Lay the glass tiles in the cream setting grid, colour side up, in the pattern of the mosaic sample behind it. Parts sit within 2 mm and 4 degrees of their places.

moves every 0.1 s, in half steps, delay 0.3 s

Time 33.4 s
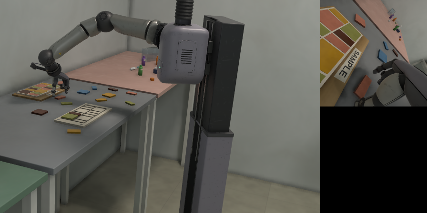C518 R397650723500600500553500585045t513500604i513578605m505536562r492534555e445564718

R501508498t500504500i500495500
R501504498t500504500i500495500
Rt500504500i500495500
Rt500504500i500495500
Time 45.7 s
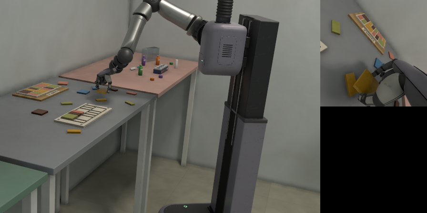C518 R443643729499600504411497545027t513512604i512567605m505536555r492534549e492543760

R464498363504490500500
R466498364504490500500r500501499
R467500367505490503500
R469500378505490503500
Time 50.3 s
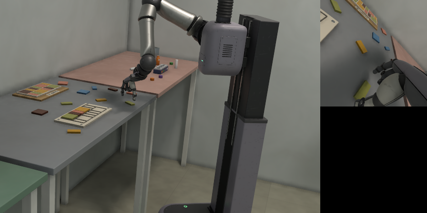C518 R475647723500600501430499572045t513500604i513579605m505536562r492534555e491542748

hold
hold
hold
R500508496500502500500t500505500i500495500
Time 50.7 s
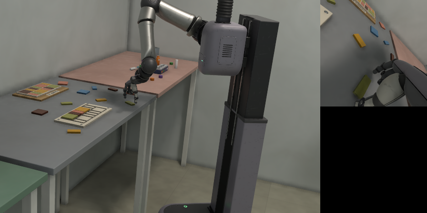C518 R476650725500600500434500575045t513500604i513579605m505536562r492534555e490544748

R501518494
R501522494t500505500i500495500
R502518497t500504500i500495500
Rt500504500i500495500
R502504501t500504500i500495500
R500502500t500504500i500495500
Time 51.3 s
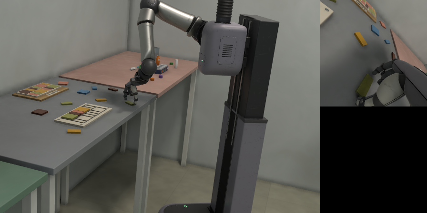C518 R477652724500600500434500575038t513504604i513574605m505536562r492534555e490546747

Rt500504500i500495500
Rt500499500i500495500
Rt500504500
Rt501509499i501491499m500500498r500500498
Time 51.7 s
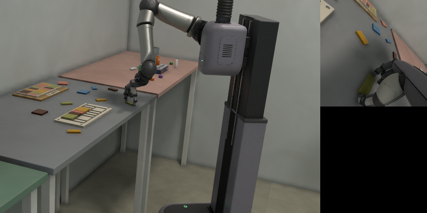C518 R477653724500600500434500575031t512509604i513568605m505536562r492534555e489547747

Rt501514498i501488498m500500497
Rt501513499i501487498r500500498
R502498497t500514499i501485498m500500497r500500498
R500478496501498498500r500500498
R494458491503494499500m500500497r500500498
R476446478506488499500t501514498i502486498r500500498
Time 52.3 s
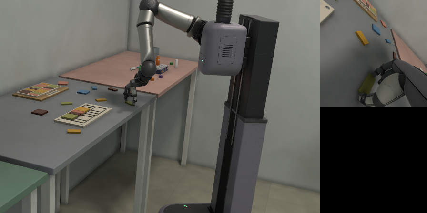C518 R476653724500600500434500575028t513511604i512567605m505536560r492534553e489547747

R456448461508480498500
R432460442510476499500m500500498r500500498
R416474427510474499500
R407484419510474499500m500500498r500501498
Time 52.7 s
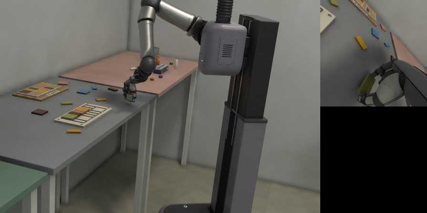C518 R474648723501600502431499573028t512511605i513566605m505536556r492534550e491544747

R404492415510472499500
R404496415510472499500
R402498414510472499500m500501499r499501499
R402498414510472499500
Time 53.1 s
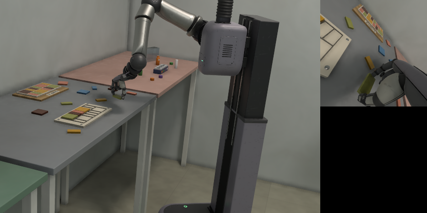C518 R461644712501600507422496562028t512511605i513566605m505536554r492535548e491543742

R403500417510472499500
R413502423510472499500
R426504433510474499500
R446506450510476499500
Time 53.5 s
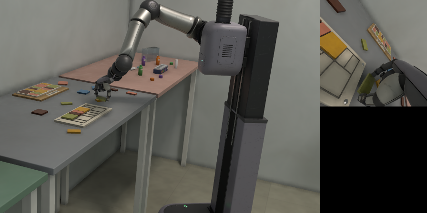C518 R445643699501599514413494549029t512511605i513566605m505537553r491536547e490549733

R465506469507478500500
R483504485504484500500
R494502494
hold
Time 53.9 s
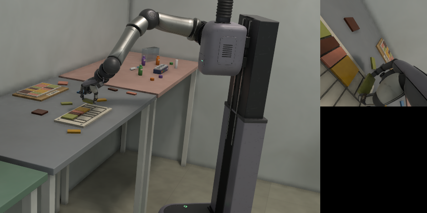C518 R433644689500598519407493536029t512511605i513566605m505537553r491536547e490558725

hold
hold
R504512500499500502500
R504524500
R506530501
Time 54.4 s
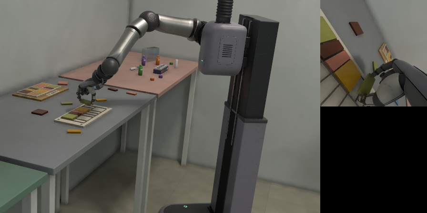C518 R432645687499598521405492531029t512511605i513566605m505537553r491536547e490560723

R504526500
R505514496
R507506493
hold
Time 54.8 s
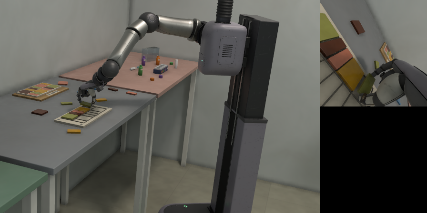C518 R432648688498598520405492531029t512511605i513566605m505537553r491536547e490562723

hold
hold
Rt501510499i500489499
R505498496t500503500i500496500
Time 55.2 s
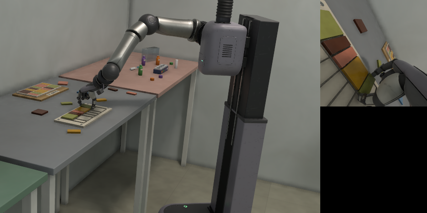C518 R433650687498598520405492531028t512511604i513566605m505537553r491536547e490564722

R505498496499500497500t500499500i500501500
R504498498t500497500i501501500
Rt501496500i501502500
Rt500495500i500502500
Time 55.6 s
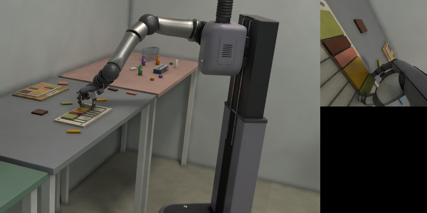C518 R433650687498598520405492531029t512511604i512568606m505537553r491536547e490564722

R505484503t500490500i500509500m500499504r500499504
R507472511497502501500t500492500i500509500m500500505r501498505
R518464535496502500500i500505500m500500505r501498506
R533466560493502500500m500500505r500499504
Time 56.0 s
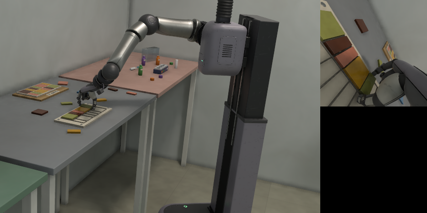C518 R433650687499598520405493531034t512508604i513571606m505537553r491536547e490564722

R548472590493502500500r500500503
R560480612493504500500m500500503
R569488625493504500500
R572494631494504499500m500500501r500500501
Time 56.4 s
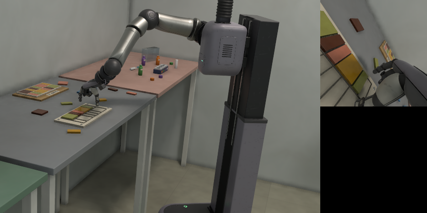C518 R435646691499598518405494532046t512500604i513579606m505537559r492534553e489557727

R574498632492502498500
R574500632492502498500
R573500629492504498500e524468613
R573500629493504500500e531476618
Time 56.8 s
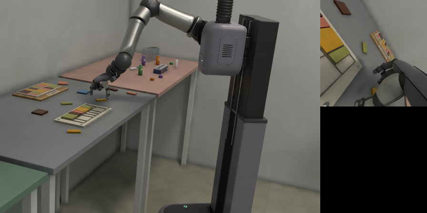C518 R445643709499599514406494534046t512500604i513579606m505537562r492534555e490545741

R573500629493504500500
R573500629493502500500
R573500629494504499500
R571504626494504499500
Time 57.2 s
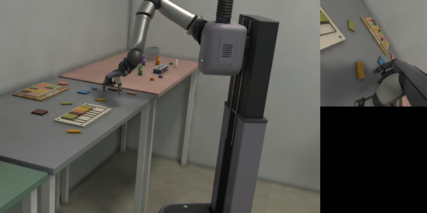C518 R456643730500600509407496535046t512500604i513579606m505537562r492534556e494539759

R566512614494504499500
R557520598493502500500e566516599
R543530571493502500500
R528534546494502499500
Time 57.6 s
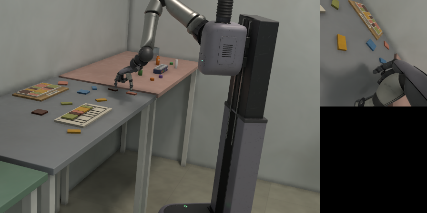C518 R467643751500600505407498537046t512500604i513579606m505537562r492534556e503537779

R515526521
R506516509
hold
hold
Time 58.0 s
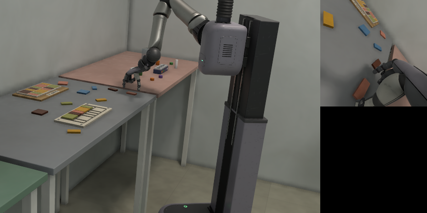C518 R475648765500600501408499538046t512500604i513579606m505537562r492534556e511540792

R501498498
hold
R499504497t500505500i500497500
R498514496499500502500
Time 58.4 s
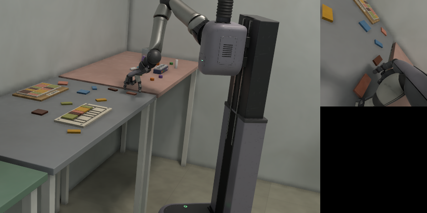C518 R476650766500600500408500539046t512500604i513579606m505537562r492534556e511542793

R498520496i500497500
R498518496t500504500i500497500
R499512497t500504500i500497500
R499506497i500497500
R501504498t500503500i500497500
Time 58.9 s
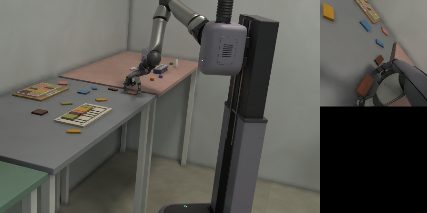C518 R476652766500600500408500539040t512504604i513576606m505537562r492534556e511544794

Rt501503500i500497500
Rt501503500i500497500
R501500498t500504500i500496500
Rt500504500
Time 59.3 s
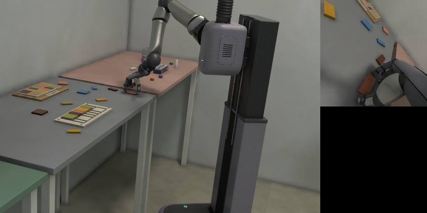C518 R475653765500600500408500539034t512508604i513572606m505537562r492534556e510545794

Rt500504500i500496500
Rt500501500i500499500
Rt500506500i500494500m500500499r500500499
R500488496503502499500t501510499i501489499m500500497r500500497
R498468492504504500500t501512498i501487498
R490448475509508501500t500514498i501486498m500500497
R479440447514514499500m500500497r500500498e472454438
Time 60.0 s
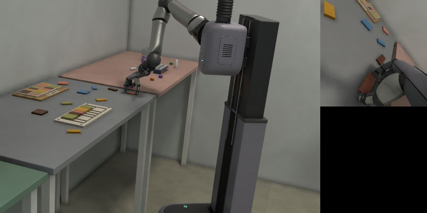C518 R475653765500600500408500539029t513512605i513570606m505537562r492534555e510546794

R471446421520518498500r500500498
R465464404524520496500t501514498m500500497r500500498
R469480408524520496500
R478490428521518496500m500500498r500500498
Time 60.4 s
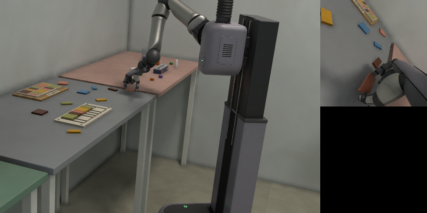C518 R474647763499600503409498542027t512512604i513568605m505537558r492534552e508540789

R489494456515514498500m500500498
R496496479
Rm500501498r500501498
R502498497
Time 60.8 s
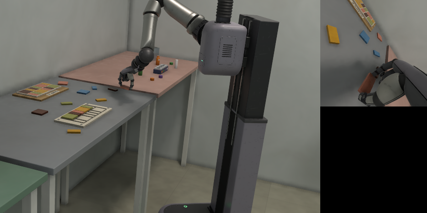C518 R469643749503599516414494551027t512512605i512568605m505537555r492534550e498538771

hold
hold
Rr500501499
B501501501
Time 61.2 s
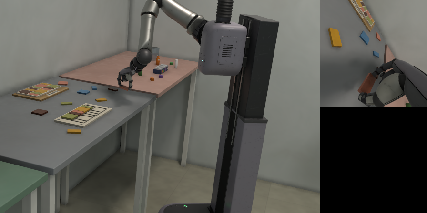C518 R468642747504598520416492554028t512512605i512568605m505538553r492535548e496539767

B508503509
B522508523
B537515539
B548520551
R493502493503500499500 B553523557
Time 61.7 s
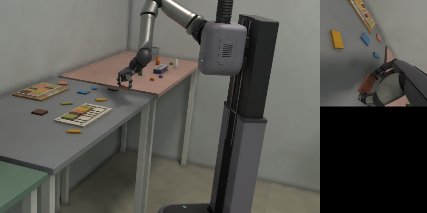C518 R467642745503598520415492553028t512512605i512568605m505538553r492536547e495539765

B552522557
B546520551
B535515540
B521509524
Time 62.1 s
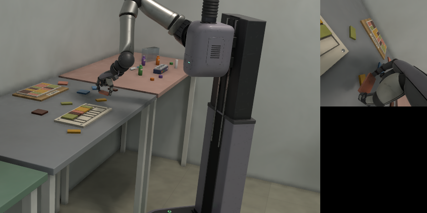C518 R445642714500598520409492540028t512512605i512568605m505538553r492536547e473539742

hold
hold
hold
R499500497
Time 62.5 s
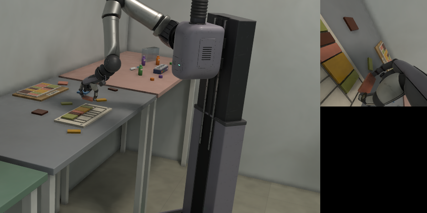C518 R433642692498598521405492530028t512512605i512568605m505538553r492536547e456538719

hold
hold
hold
hold
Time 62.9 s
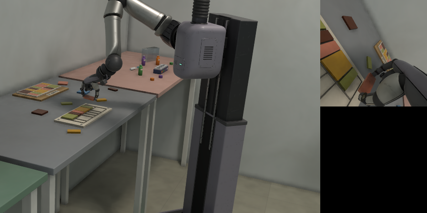C518 R434642694498598520405492531028t512512605i512568605m505538553r492536547e456539720

R504512500498498499500
R506526499498496499500
R506536499
R504534498
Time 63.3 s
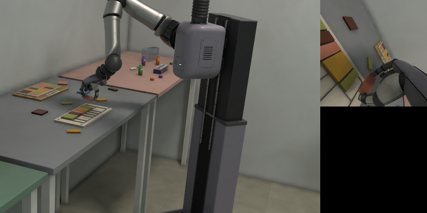C518 R434642694498598520405492531028t512512605i512568605m505538553r492536547e456539719

R503528499
R502522497
R505514496
R507506493
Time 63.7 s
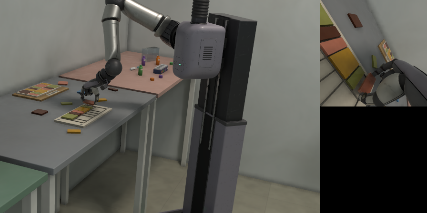C518 R435648694498598520405493529028t512512605i512568605m505538553r492536547e454542718

R507500493
hold
hold
hold
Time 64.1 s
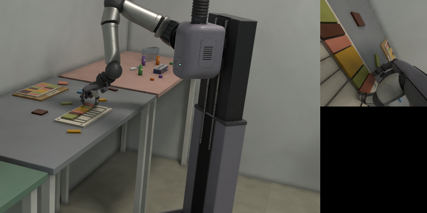C518 R435650693498598520405492529028t512513604i512568605m505538553r492536547e453544716

R505498496498500499500t502510499i501489499
Rt500503500i500496500
Rt500499500i500501500
R504500498499500497500t500497500i500501500
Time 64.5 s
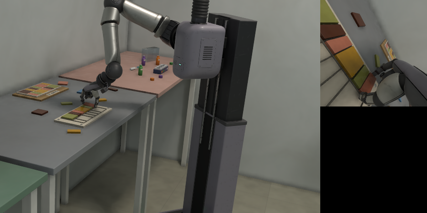C518 R435650693498598520405492529027t512514604i512569605m505538553r492536547e453544716

Rt500496500i500502500
R501496498t500495500i500502500
R500484496498498499500t500488500i501509500m500499504r500499504
R500470488498494499500m500500505r500498505
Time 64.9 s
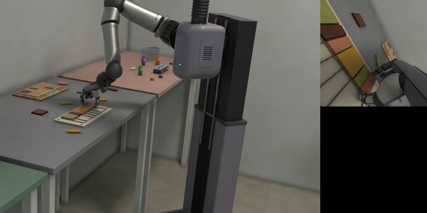C518 R436650692499598519405493529031t512512605i512573605m505538553r492536547e453544716

R500464465496488500500i501503500m500500505r500498506
R500466439494484499500m500500505r500499505
R499474410492480498500i500498500m500499504
R496482387492478498500m500499503r500500502
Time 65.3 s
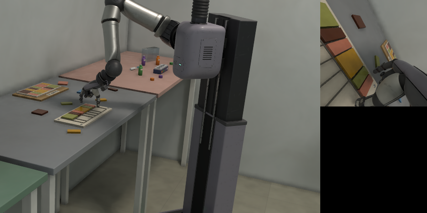C518 R435648691500598518404495528045t512501605i513581605m505537557r492534551e454543717

R498490374492478498500m500500502
R496494369492478498500e499516436
R496496369492478498500
R496498369491476499500
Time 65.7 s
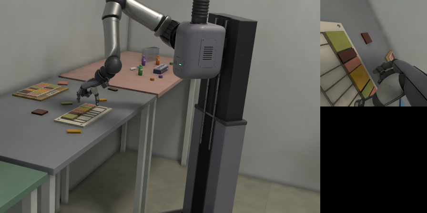C518 R435644678499599514402497517046t512499605i513579605m505536561r492534555e455540713

R496498369491476499500
R497498367489476498500
R497500367490478496500
R495504370490478496500
